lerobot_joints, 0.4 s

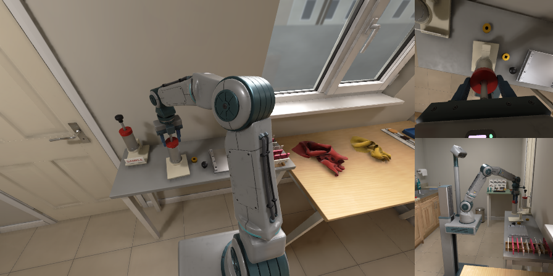R joints -3 26 31 91 -14 67 18, 527 223 217, 0 0 -100, 32 -95 0, 59. Torso joints 525. Base. Camera 6 137 684, 74 -12 -67, -16 -99 0
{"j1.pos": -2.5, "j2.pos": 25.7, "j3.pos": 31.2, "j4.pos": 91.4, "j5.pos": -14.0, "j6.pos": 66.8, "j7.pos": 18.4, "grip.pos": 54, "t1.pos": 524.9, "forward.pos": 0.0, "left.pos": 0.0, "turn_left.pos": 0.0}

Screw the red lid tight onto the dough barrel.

{"j1.pos": -11.1, "j2.pos": 23.9, "j3.pos": 19.2, "j4.pos": 91.9, "j5.pos": -8.3, "j6.pos": 65.4, "j7.pos": 68.8, "grip.pos": 45, "t1.pos": 524.7, "forward.pos": 0.0, "left.pos": 0.0, "turn_left.pos": 0.0}
